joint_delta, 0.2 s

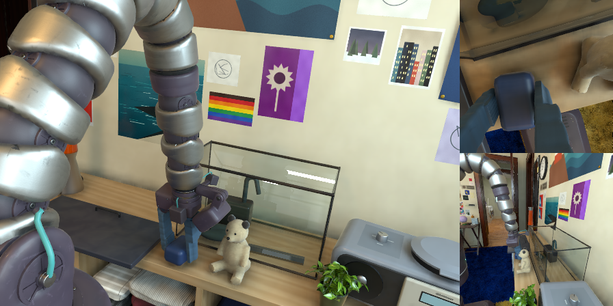R joints 3 13 -2 31 37 1 150, 514 -25 23, 22 -3 -98, -12 -99 0, 54. Torso joints 156. Camera -211 -338 557, 90 30 -31, 34 -93 10

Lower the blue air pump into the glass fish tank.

R502491490502506509507491
